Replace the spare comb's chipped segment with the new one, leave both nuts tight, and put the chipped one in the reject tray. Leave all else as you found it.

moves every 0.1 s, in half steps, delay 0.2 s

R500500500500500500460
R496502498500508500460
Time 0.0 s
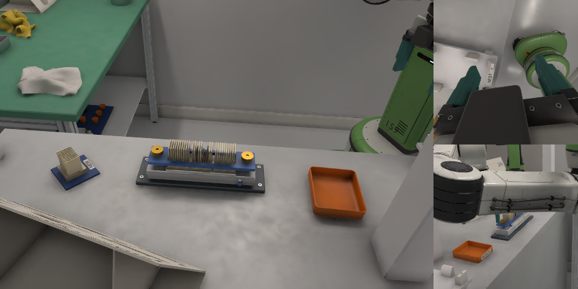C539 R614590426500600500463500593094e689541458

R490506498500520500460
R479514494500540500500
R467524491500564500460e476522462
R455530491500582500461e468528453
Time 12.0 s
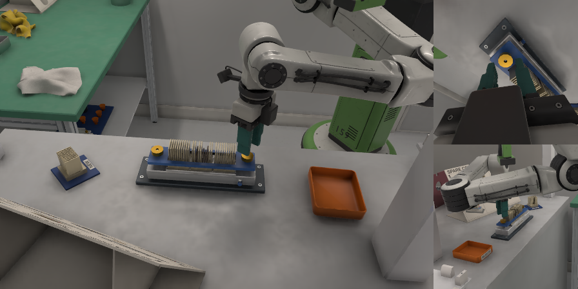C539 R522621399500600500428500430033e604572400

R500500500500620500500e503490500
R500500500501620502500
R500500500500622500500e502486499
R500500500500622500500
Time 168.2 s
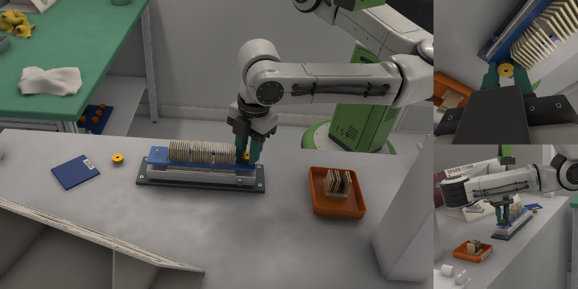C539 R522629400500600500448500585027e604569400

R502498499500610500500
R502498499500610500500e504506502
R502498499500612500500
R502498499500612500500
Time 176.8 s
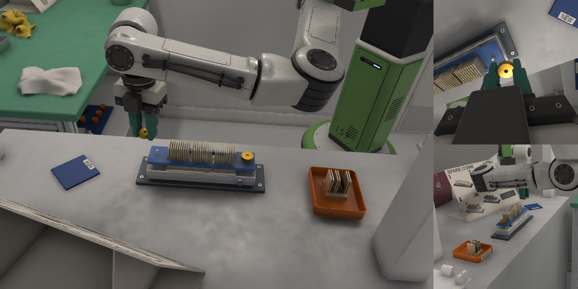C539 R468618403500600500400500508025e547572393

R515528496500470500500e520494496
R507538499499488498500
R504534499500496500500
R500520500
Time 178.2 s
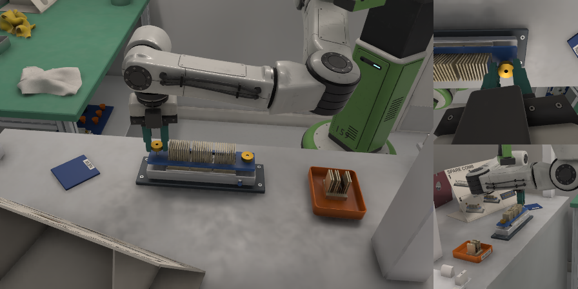C539 R470627402500600500401500488025e552575393

R498508501
R500502500
hold
R500502500
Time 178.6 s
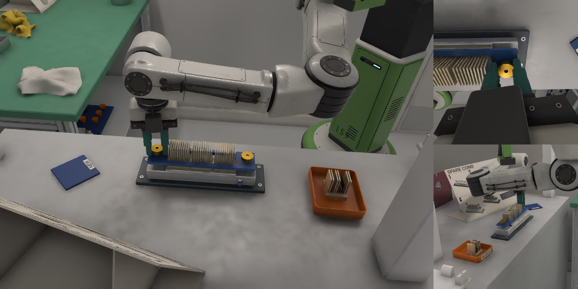C539 R470629402500600500401500488025e552576393

hold
R500502500500524500500
R500502500500566500500e503488497
R500502500500598500500
R500502500500608500500
R500502500498610501500e500484497
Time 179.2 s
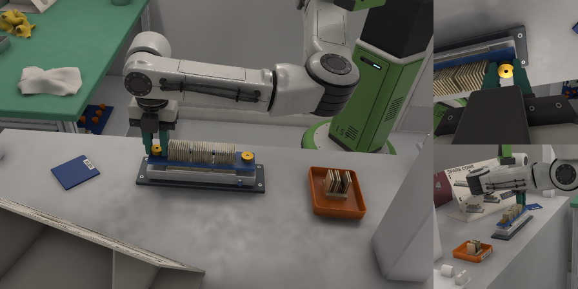C539 R470629402500600500407500536025e552574393

R500502500498610501500
R500502500500610500500
R500502500500610500500e502492499
R500502500498610501500
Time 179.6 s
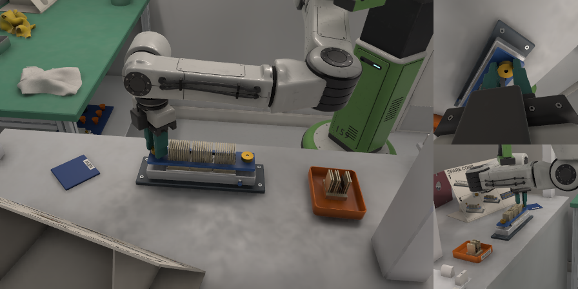C539 R470629402500600500451500587025e552572392

R500502500498610501500e503484497
R502502499500610500500
R502502499500610500500
R502502499498610501500
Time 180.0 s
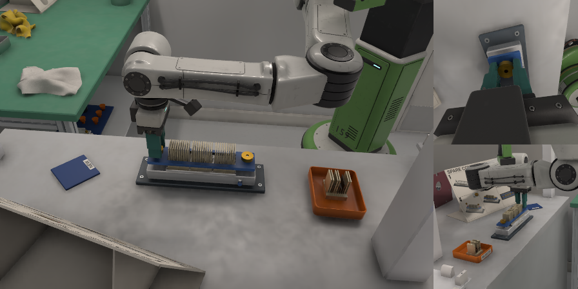C539 R470629402500600500528500596025e552569392

R502502499498610501500
R502502499500610500500
R502502499500610500500
R502502499498610501500
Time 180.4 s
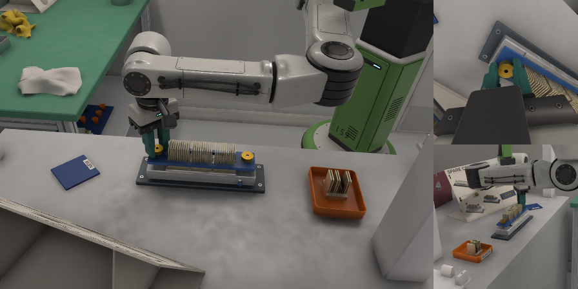C539 R470629402500600500592500538025e552569392

R500502497498610501500
R500502497500610500500
R499500498498610501500
R499500498498610501500
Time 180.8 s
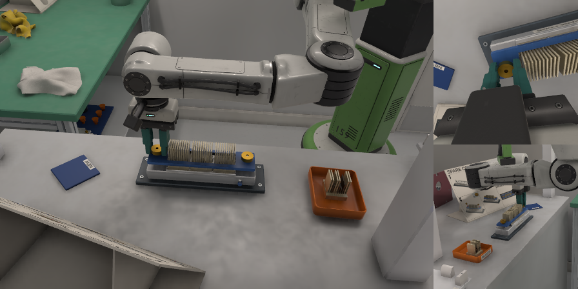C539 R470629402500600500592500461025e552569392

R499500498500610500500
R499500498500586500500
R499500498498544501500
hold
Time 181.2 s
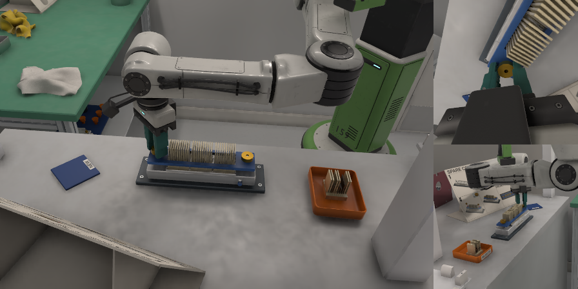C539 R470629402500600500548500412025e552569392

R499500498500502500500
hold
hold
R499500498498498501510
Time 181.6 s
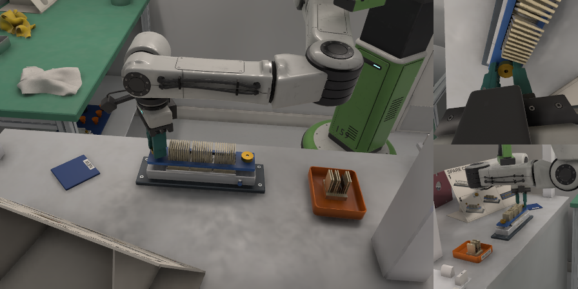C539 R470629402500600500545500411025e552569392

R499500498498498501508
hold
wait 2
R500500500500500500500
R501496502
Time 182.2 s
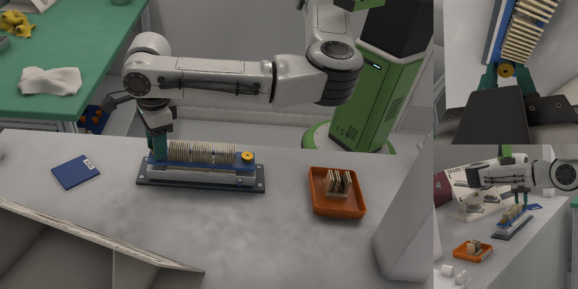C539 R470629402500600500546500411033e552569392

R501482502e498508501
R500464500
R500462500e500500500
R500468500500492500500e497496500
R500482500500452500500
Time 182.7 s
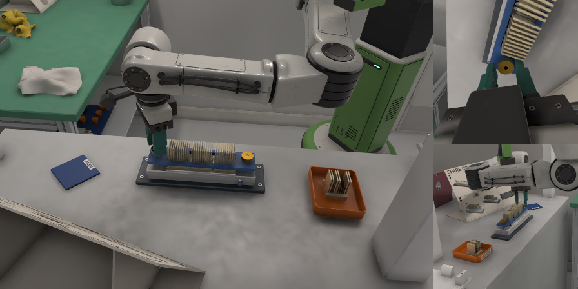C539 R470623402500600500546500411033e552569392

R500492500500408500500e500500500
R500498500500384500500e500498500
R500500500500380500500
R500500500500378500500e503506500
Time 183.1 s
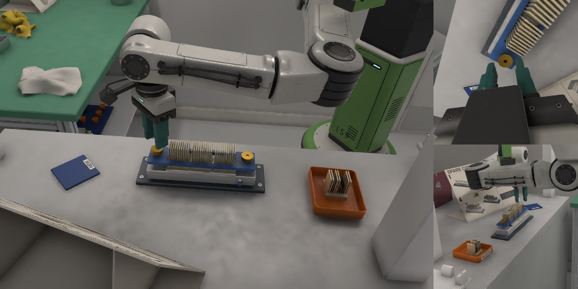C539 R470621402500600500585500448033e552569392

R500500503500378500500
R501498502500380500500
R500498500500380500500e498508501
R500498500500378500500
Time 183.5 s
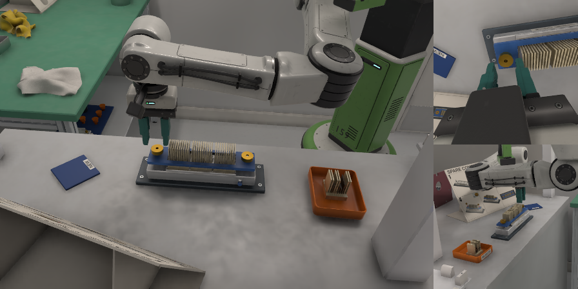C539 R470621402500600500595500532033e552571392

R500500500500378500500
R500500500500380500500e497514503
R500498500500380500500
R500498500500380500500e497512503
